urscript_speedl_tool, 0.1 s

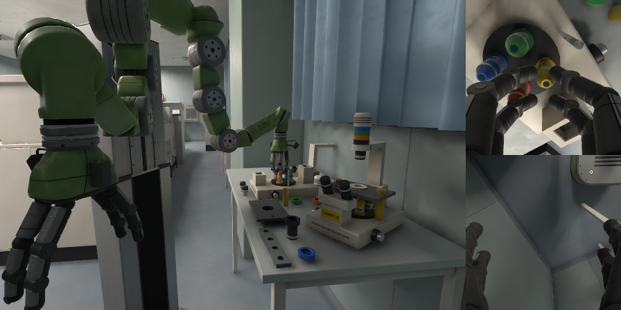R -199 188 301, 0 100 0, 38 0 93, 126, tips 18 -74 147, 18 74 147, -18 74 147, -18 -74 147. L 219 275 1136, 0 100 0, -57 0 -82, 12, tips 19 14 147, 18 -14 147, -18 -14 146, -18 14 146. Base. Camera 1195, 0 17 99, 100 2 0

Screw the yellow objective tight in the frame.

speedl(in_tool([0.000, 0.000, 0.000, 0.00, 0.00, 0.00]), a=5) # right
rq_move(0) # right
set_thumb([0.000, 0.000, 0.000]) # right
set_index([0.000, 0.000, 0.000]) # right
set_middle([0.000, 0.000, 0.000]) # right
set_ring([0.000, 0.000, 0.000]) # right
speedl(in_tool([0.000, 0.000, 0.049, 0.00, 0.00, 0.00]), a=5) # left
rq_move(252) # left
set_thumb([0.000, 0.000, 0.000]) # left
set_index([0.000, 0.000, 0.000]) # left
set_middle([0.000, 0.000, 0.000]) # left
set_ring([0.000, 0.000, 0.000]) # left
set_base([0.000, 0.000, 0.00])
